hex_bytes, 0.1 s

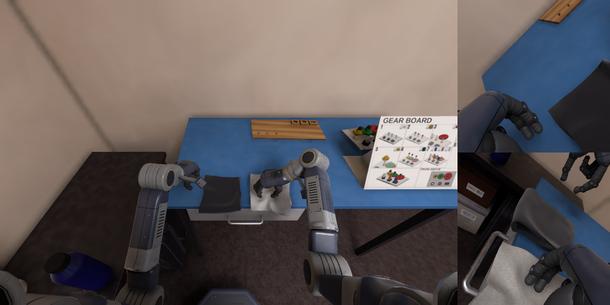R 152 620 367, -2 100 1, -99 -2 12, 33, tips 16 22 125, 24 70 125, 6 70 125, -10 40 66, -21 39 59. L -137 558 384, 1 100 7, -21 7 -97, 30, tips 15 -24 124, 23 -69 125, 6 -70 125, -10 -41 66, -21 -39 59. Base. Head 0 46. Camera 1478, 0 72 70, 100 0 0

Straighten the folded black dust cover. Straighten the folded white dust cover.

8058057FC7F88087E4A3B800800800800800800800800800800800800800800800800800800800800800AEF800800800800800800800800800800800800800800800800800800800800
